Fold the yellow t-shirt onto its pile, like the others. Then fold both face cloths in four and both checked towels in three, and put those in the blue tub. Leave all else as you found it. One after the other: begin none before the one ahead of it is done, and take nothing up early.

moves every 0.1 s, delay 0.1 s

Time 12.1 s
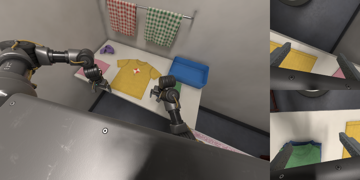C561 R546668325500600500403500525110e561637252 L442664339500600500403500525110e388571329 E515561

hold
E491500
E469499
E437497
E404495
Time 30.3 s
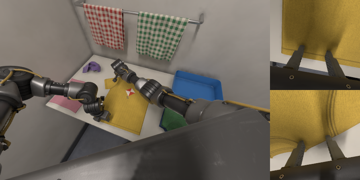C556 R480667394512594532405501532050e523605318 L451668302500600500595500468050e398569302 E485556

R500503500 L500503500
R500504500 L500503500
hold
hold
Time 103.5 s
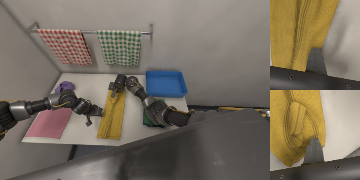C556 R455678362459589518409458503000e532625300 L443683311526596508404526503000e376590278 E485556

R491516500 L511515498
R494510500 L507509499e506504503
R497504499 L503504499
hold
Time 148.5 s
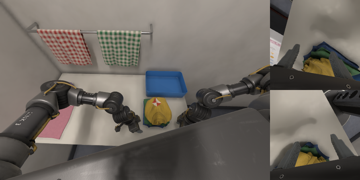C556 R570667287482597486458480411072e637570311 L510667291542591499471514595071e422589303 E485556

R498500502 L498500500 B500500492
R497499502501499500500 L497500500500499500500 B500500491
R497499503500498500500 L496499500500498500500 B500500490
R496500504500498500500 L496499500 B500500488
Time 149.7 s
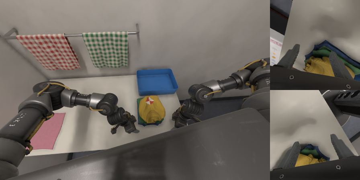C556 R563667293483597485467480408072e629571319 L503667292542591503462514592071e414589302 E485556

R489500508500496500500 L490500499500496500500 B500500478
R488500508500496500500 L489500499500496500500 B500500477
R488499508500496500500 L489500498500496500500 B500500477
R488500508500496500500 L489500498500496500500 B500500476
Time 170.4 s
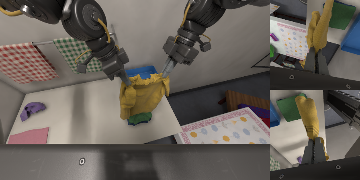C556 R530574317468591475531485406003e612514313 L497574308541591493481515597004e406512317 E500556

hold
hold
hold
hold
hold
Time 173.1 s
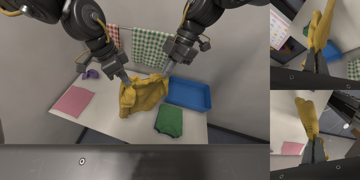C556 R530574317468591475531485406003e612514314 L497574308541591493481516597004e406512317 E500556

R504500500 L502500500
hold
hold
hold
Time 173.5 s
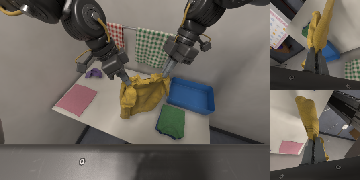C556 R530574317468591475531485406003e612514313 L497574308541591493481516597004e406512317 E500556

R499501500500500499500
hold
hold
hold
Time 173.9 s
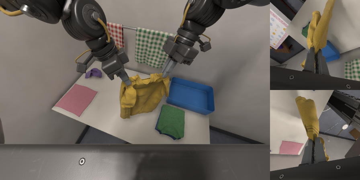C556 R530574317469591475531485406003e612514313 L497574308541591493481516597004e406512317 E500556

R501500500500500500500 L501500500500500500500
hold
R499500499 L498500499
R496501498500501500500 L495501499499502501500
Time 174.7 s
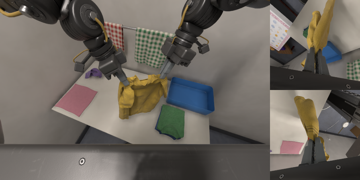C556 R527575314467591474526483405003e610516315 L493575307541591488487518597004e401515317 E500556

R480505488497507500500 L481506498497509501500
R480506487496507500500 L481506497496510501500
R480506487496506500500 L481505497496510501500
R480506487497506500500 L481505498496510501500
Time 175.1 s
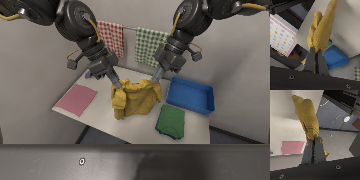C556 R518577309464589473516477404003e605519319 L486577306538590478501523597004e396518315 E500556

R480506488497507500500 L481505498496510501500
R480505487496507500500 L481505497496510501500
R480505487496507500500 L481505497497510501500
R480506487496507501500 L481506498497511501500
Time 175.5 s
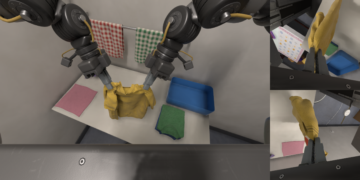C556 R510580304461588472506473404003e599522322 L477580305533589468515528595004e392521314 E500556

R480506487496507501500 L481505498496511501500
R480506487496507500500e483502506 L481505498496510501500
R480505488497506500500e483502506 L481505498497510501500e496497497
R480506487497507500500e482505507 L481505497497510500500e496492494
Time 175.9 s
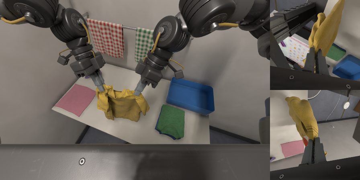C556 R501582299458586472496467406003e592524325 L469582304527587459529534590004e389521312 E500556

R480506487496507501500 L481505497497510500500e497489494
R482505488497506501500 L483505498497510501500e499491497
R484504489497505500500 L485504499497509501500e502491498
R488504491497504500500 L489503499498507501500e502489497
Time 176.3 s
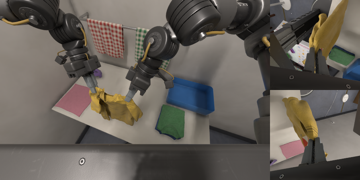C556 R493584294455585472487463408003e585526327 L461584304520585451542537583004e389517311 E500556

R491503494498503500500 L492502499499504501500e502490497
R495502496 L495501499499502501500e501494498
hold
R500500499500500500500
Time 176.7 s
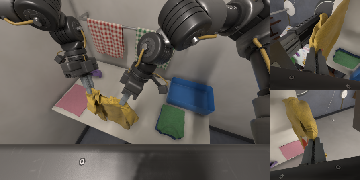C556 R490585292453584472484461409003e582527328 L458585303517584449546539580004e389515310 E500556

hold
hold
hold
L500499500500501500500
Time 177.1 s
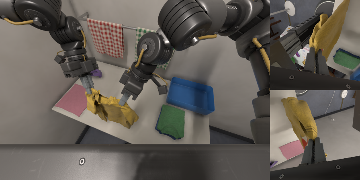C556 R490585291453584472484461409003e582527328 L458585303517584449546539580004e389515310 E500556

hold
hold
hold
hold
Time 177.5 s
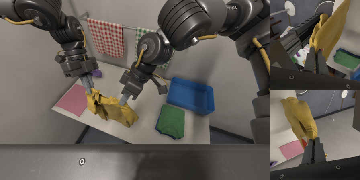C556 R490585291453584472484461409003e582527328 L458585303517584448546539579004e389514310 E500556

hold
hold
hold
hold
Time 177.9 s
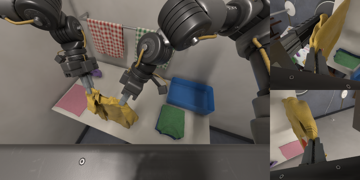C556 R490585291453584472484461409003e582527328 L458585303517584448546539579004e389514310 E500556

hold
hold
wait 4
R501504501 L499504501
R500509503 L499509503
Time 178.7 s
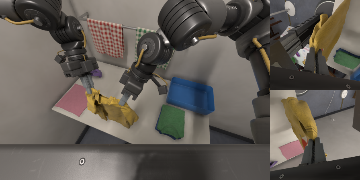C556 R490585292453584472484461409003e582528328 L458585303517584449546539579004e389515310 E500556

R500514506 L499514507
R499517509 L499517510
R497518513501501499500 L497518513502500500500
R496519516503502498500 L495518515504499499500
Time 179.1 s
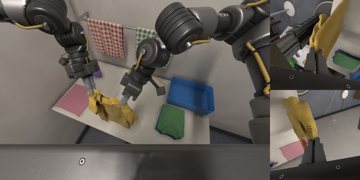C556 R489592295453584472484461409003e581533329 L458591306517584448546539579004e391519312 E500556

R494518518504502498500 L493517518505499499500
R494517518504502498500 L493517519504499499500
R497517519504503498500 L496517519504498499500
R500518519503504498500 L499518519504497499500
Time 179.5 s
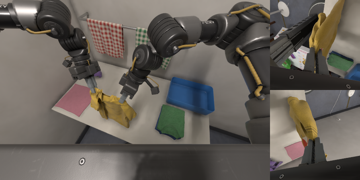C556 R487599302455587478480466408003e579536330 L455599314520586454546534582004e390523314 E500556

R502518518503505498500 L502518518504496500500
R503518518503505498500 L503517518504494501500
R504517518502506498500 L503517517504494501500
R504518519502507498500 L503518517503494500500
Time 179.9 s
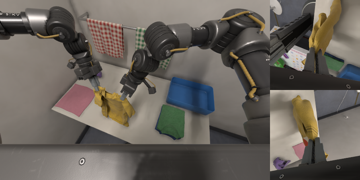C556 R487607310456588484473470408003e578541330 L456607322523589460539529587004e390528315 E500556

R505519519503506498500e501506500 L504518518503494500500e502507504
R506518519502506498500 L504518519503494501500
R506518518502506497500 L505518519504494501500
R506518518502507497500 L506518518504494500500
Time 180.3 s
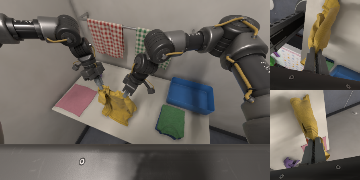C556 R489615318457590491464474410003e579544331 L458615330526590465531526591004e393532318 E500556

R506518518503507498500 L506518518504493500500
R507518518503508498500 L505518517503492500500
R508519517502510498500 L506518517503491500500
R508519517502511499500 L507518517503490500500
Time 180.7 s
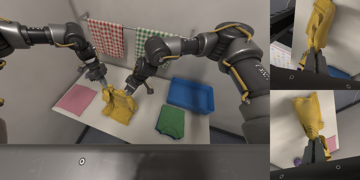C556 R492623326460591498454478414003e580549331 L460623338530591472522522595004e395538320 E500556

R508519517502511499500 L507518517503489500500
R508519517502511499500 L507518516503489500500
R507519517502511499500 L507518516503489499500
R507518517503511498500 L508518517503489499500
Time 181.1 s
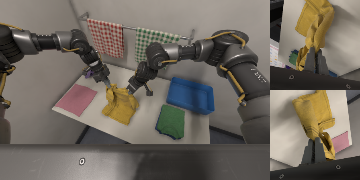C556 R495632333461592507441481422003e581555330 L463632345533592480507519598004e396545321 E500556

R508518517503511498500e500506500 L507518517503489500500
R509519516502511499500 L507519516503488500500
R509519516502511499500 L508518516503489499500
R508519517502512499500 L508518517503489499500
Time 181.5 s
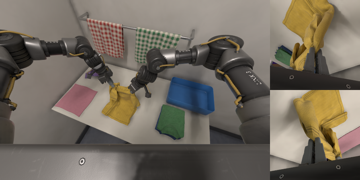C556 R498640340464592516429484432003e582559330 L466640352537592489491515598004e398552322 E500556

R508518517502511499500 L507518517502489500500
R508518517502511499500 L507518516502489500500e507513501
R508519517502513500500 L507518517501487499500e506514500
R508519516502514502500 L507519516500486498500e506517500
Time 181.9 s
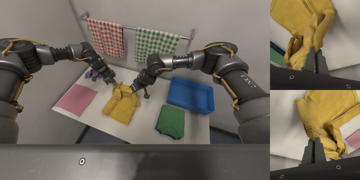C556 R501648347469592524418486444003e581565329 L470648359539592498475513596004e401559323 E500556

R508519516501514503500 L507518516499486497500e506518500
R508519517501514503500 L507518517499486497500e508518500
R508519517501514503500 L507519517499486498500e509519499
R508519517501514503500 L507519517499486498500e510518499
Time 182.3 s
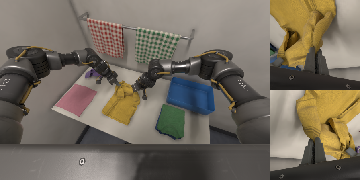C556 R504656354470590531409484461003e583573327 L473656367542590504457516589004e405567323 E500556

R508519517501514503500 L506519516499486497500e509519499
R508519517500514503500 L507519516499486497500e511518499
R508519517501515504500 L507519516498486498500
R507519517501515504500 L507518517498486498500
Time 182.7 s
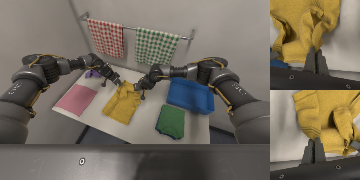C556 R507665362473589537404479480003e583580325 L476665374544589511440520578004e411575323 E500556

R508519517501514503500 L507518517499486497500
R508518517501514503500 L507518516499486497500
R508517517501514503500 L506518516499486498500
R508517517501514504500 L507517517499486498500
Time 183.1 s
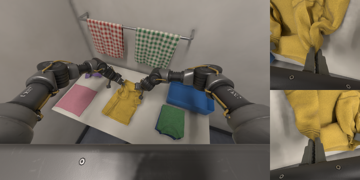C556 R510673369477587543403475500003e582587322 L479673381545587517427525563004e419583322 E500556

R508517518501515505500e495512495 L508517518498486497500
R509517518501515505500 L508516518497485496500
R508515517501515505500 L507515517497485495500
R507512515501513505500 L505513514498487496500
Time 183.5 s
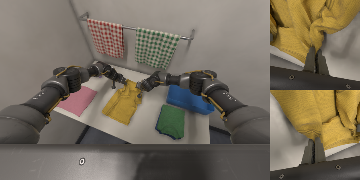C556 R513681376481586548407468520003e579593320 L482680388546586524417532545004e431590321 E500556

R506509512501510504500e498515492 L504510511498490497500
R504506508501508503500e499513493 L503507508499493498500
R504504504e500508496 L502503504500496499500
R502501502500502501500
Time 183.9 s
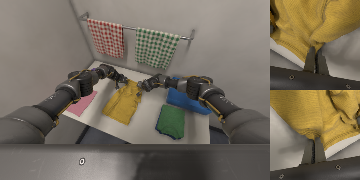C556 R515684381483584551413463532003e578597318 L484684393546584527413537534004e440593320 E500556

hold
L499500501
hold
hold
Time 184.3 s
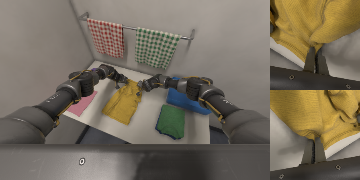C556 R515684381482584551413462532003e579597317 L484684393547584528413537533004e441593320 E500556

L500500500
hold
R500499499500500499500 L499500499
R499496496500498499500 L498497496500502501500
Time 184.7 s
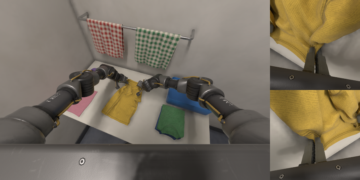C556 R515684381482584551413462532003e578597318 L484684393547584528413537533004e440592320 E500556

R497491491500495498500 L496492491500505502500
R495486485499491497500 L494486485501508503500
R493482481499489496500 L493481481502511504500
R492479478498487495500 L492478477502513505500
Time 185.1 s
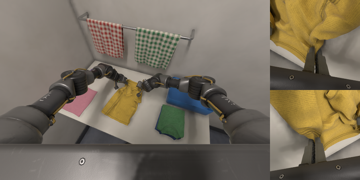C556 R514680376480585549409465523003e582594319 L482680388546585525415533541004e425589321 E500556

R493477476498485494500e506482508 L492476475502514505500
R493476477498485494500e504480509 L492476476501516505500
R493477477498485495500e503482508 L493476476501516504500
R494477478498484496500e505482507 L494476477501516503500
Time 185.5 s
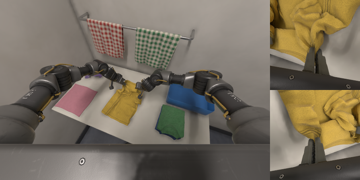C556 R510670366477587543404473504003e585587322 L479670378544588518424526560004e412581322 E500556

R494477479499483496500 L494476478501517503500
R494476479499483497500 L494476479501517503500
R495477479499484498500 L495476479501517502500e487476502
R496477480499484498500 L496475479500517502500
